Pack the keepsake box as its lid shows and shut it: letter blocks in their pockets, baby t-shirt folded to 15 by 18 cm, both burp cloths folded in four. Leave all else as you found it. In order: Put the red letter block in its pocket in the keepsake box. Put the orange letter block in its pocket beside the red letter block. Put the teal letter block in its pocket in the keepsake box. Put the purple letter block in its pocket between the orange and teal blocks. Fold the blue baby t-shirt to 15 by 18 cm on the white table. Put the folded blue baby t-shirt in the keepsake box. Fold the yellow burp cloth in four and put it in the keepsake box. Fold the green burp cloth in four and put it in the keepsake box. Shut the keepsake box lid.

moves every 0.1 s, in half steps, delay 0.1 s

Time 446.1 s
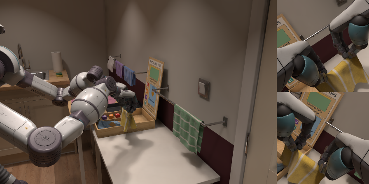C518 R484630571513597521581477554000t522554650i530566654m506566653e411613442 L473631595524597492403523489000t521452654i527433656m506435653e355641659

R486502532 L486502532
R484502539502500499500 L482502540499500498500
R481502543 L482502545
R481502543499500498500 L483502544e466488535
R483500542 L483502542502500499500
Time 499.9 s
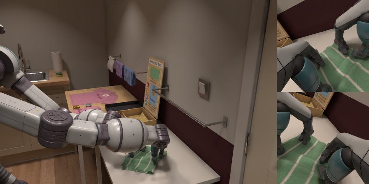C518 R520680521488599510537495593021t523544650i530580653m506591654e419600450 L494681536513599491428503430058t521482653i530405655m506402655e377654590

Rt499494502m500499501 Lt500494499m500504499
Rt499497501m500498500 Li500502500m500503500
Rt500498501 Lt499501500
Rt500499500m500499500 Li500500501
Rt500498500 Lt500502501m500501501
Ri500501501 L500504500
Lm500502501
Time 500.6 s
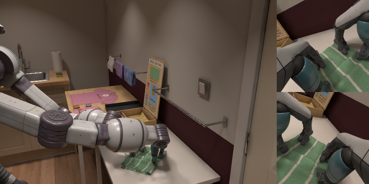C518 R520679521488599510537495593031t522535653i530583654m506590654e419600450 L494681536513599491428503430044t522474653i530411655m506407654e377654590

Li500501500m500502500
hold
Rt500499501 L499504498m500502500
Rm500500501
hold
Lt499500500
Ri500499500
hold
Rt500501500m500499500 Li500501500
hold
R500502500 L500500500
R500496500 L500494500
R500490500501500502500 L502488499m500501500
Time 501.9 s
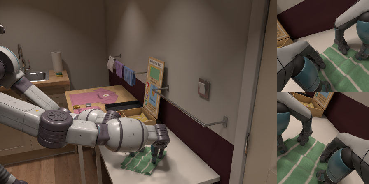C518 R520679521488599510537495593030t522535653i530583655m506589654e419600450 L494681536513599491428503430042t521474653i530413655m506410654e377654590

R499480503 L501478497t500499500
R499474503t500495500i500503500m500497500 L499472498t500502500i500496500m500498500
R498472501t500491500i500506500m500501500 L500470500t500505500i500492500m500494500
R500474500t500489500i500509500m500505500 L500474500500502500500t500506500i500492500m500493500
R502478499t500491500i500508500m500507500 L500478500
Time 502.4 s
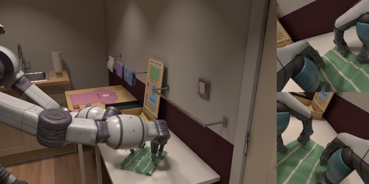C518 R519674521487599510537495593038t521529653i530587655m506588654e419597448 L494674536513599491428503430049t521477653i530407655m506407654e378653590

R502482499 L500482500
R500486500 L500484500
R500490500i500501500 L500490500
L500496500
hold
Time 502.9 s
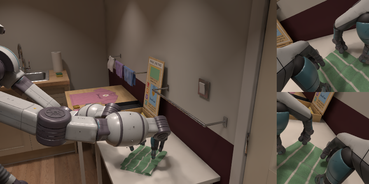C518 R519669521487599510537495593051t521522653i530594655m506594655e419595447 L494670536513599491428503431056t521480653i530404655m506403654e379651590

hold
hold
hold
R498502501
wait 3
R497504499t500504500i500497500m500497500 L499504496500498500500t500495500i500503500m500503500
R497508497500496500500t500506500i500494500m500495500 L497508492t500493500i500505500m500505500
R494514496502494499500m500495500 L498514488502496499500i500505500m500505500
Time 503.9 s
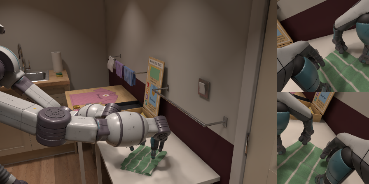C518 R519670521487599510537495593050t521523653i530593655m506594655e419595446 L494670536513599491428503431054t521479653i530405655m506404654e379651590

R494516496502492499500i500498500m500499500 L497516486501494497500t500496500i500505500m500505500e501498491
R494518494500492500500t501510498i500494499m500497499 L496516482501494497500t501500500i500501500m500501500e503496497
R494516496500492500500t500501500i500498500m500499500 L497516484502496499500t501494499i500505499m500502500e506494500
R495520498500494500500i500501500 L496520489t500499500i500502500e505494502
R497520497i500502500 L498520494500498500500t500497500i500502500e505496507
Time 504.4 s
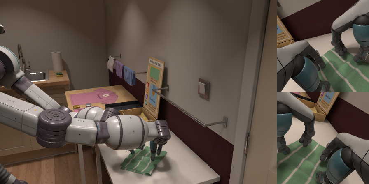C518 R518674520487599510531495595034t522533653i530585654m506588654e419598448 L493674532514599493431505428041t522472653i530411654m506410654e380651588

R497518499 L499518498t500492498i500506499m500504499e502498506
R498518501t500499500 L500518500t500501500i500499500m500501500
R500512500 L500514500i500498500
R500508500 L500510500
R500506500
